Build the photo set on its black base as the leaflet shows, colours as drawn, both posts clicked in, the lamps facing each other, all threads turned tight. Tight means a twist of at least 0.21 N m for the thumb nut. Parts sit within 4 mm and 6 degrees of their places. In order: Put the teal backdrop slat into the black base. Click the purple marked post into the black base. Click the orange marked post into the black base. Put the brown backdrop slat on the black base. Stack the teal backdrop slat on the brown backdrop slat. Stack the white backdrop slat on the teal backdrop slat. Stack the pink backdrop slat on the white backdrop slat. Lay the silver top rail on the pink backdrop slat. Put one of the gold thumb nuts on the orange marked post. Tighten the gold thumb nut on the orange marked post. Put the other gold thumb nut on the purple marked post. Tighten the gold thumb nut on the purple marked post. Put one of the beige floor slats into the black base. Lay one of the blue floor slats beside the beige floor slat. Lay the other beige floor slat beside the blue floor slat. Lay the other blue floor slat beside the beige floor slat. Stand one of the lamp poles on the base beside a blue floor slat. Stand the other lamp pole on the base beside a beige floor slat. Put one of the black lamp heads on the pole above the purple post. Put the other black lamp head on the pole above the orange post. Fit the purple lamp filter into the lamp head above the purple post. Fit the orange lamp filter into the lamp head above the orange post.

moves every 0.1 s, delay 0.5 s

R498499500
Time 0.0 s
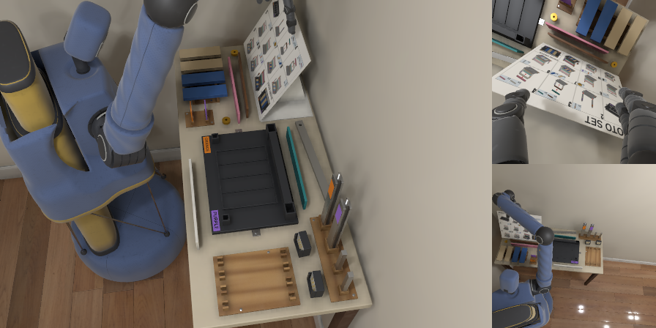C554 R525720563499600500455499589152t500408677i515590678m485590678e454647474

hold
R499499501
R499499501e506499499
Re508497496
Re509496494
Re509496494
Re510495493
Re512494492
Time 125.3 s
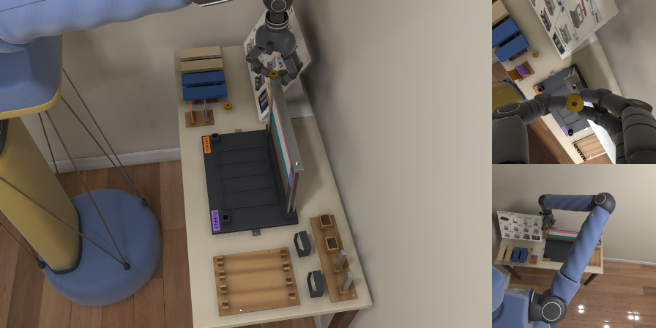C554 R518722489500600501591500458017t500478658i515517660m485517660e482581401

R500499506
R500499506
R500501505
R500502503
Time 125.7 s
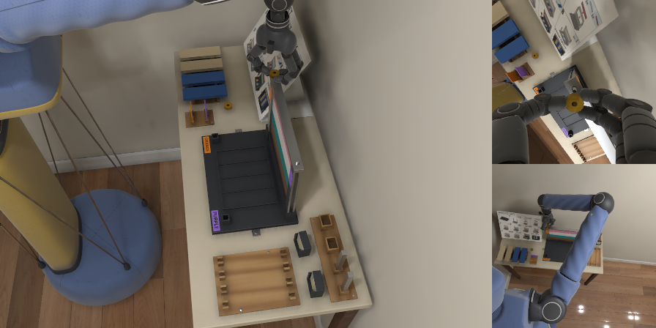C554 R519722491500600501591500458017t500478658i515517660m485517660e483581403

R499503502
R499503501
R499502501
R498502501
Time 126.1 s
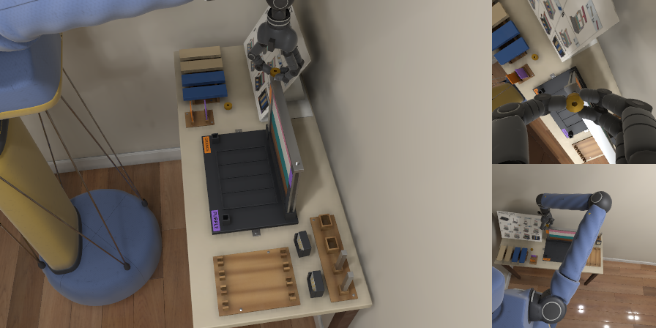C554 R520723493500600500591500458017t500478658i515517660m485517660e484582406

R498502501
R498502501
R498502501
hold
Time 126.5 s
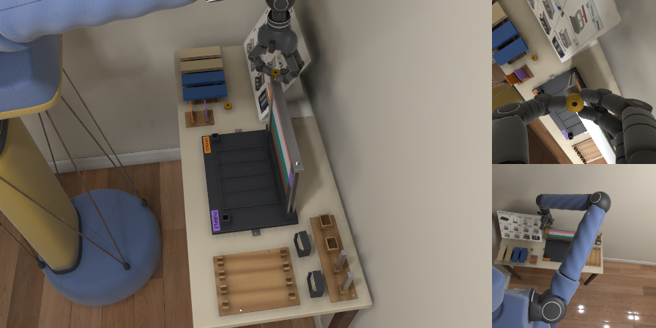C554 R520725494500600500591500458017t500478658i515517660m485517660e485583407

R499498501
R499498501
hold
hold
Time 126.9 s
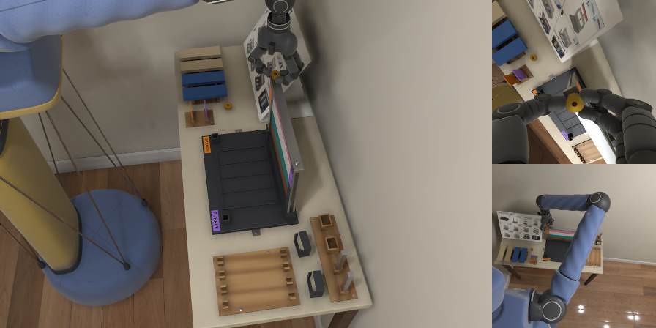C554 R520726494500600500591500458017t500478658i515517660m485517660e485584407

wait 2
R498499501500505500500
R498499501500511500500t500509496i500491496m500492496
R499499501500521500500t500512494i500489495m500489495
R499499501500531500500
R499499501500540500500
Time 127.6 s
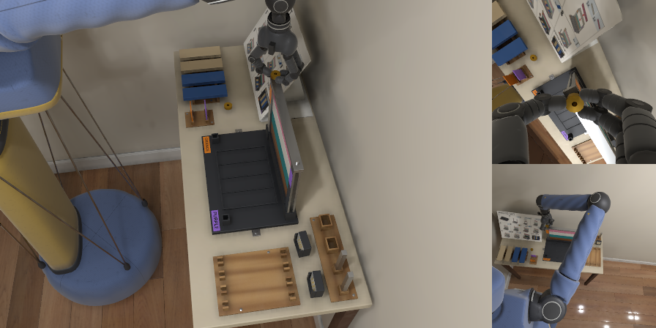C554 R520726494500600500591500458017t500478658i515517660m485517660e485584407

R498499501500546500500t500513494e504515494
R498499501500548500500
R498499501500549500500
R498499501500548500500e503516494
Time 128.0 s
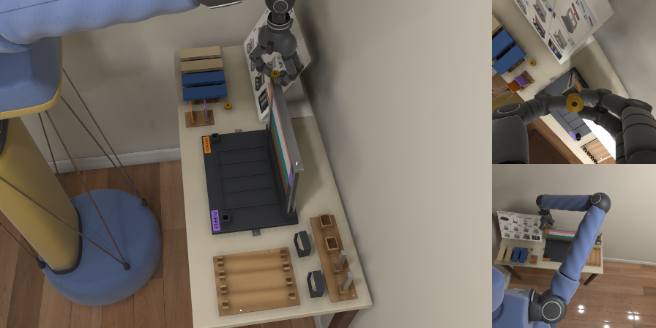C554 R520726494500600500582500443016t500478658i515517660m485516660e486586406

R499499501500547500500
R499499501500547500500
R498499501500548500500e503515497
R498499501500547500500
